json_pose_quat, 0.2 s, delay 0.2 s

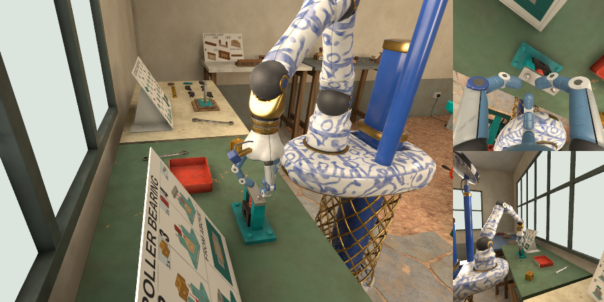R 418 295 133, -1 1 -100, 1 -100 -1, 25, tips 0 -20 132, 17 10 133, -18 10 133. Base. Camera 624 802 508, -21 -86 -46, -97 22 2
{"arm": {"position": [0.418, 0.295, 0.133], "rotation": [0.004, -1.000, -0.004, 0.003], "gripper": 0.025, "thumb": [0.000, -0.020, 0.132], "index": [0.017, 0.010, 0.133], "middle": [-0.018, 0.010, 0.133]}, "base": [0.000, 0.000, 0.000]}

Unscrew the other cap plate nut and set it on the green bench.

{"arm": {"position": [0.418, 0.297, 0.129], "rotation": [0.002, -1.000, 0.003, 0.001], "gripper": 0.024, "index": [0.017, 0.011, 0.133], "middle": [-0.017, 0.011, 0.133]}}
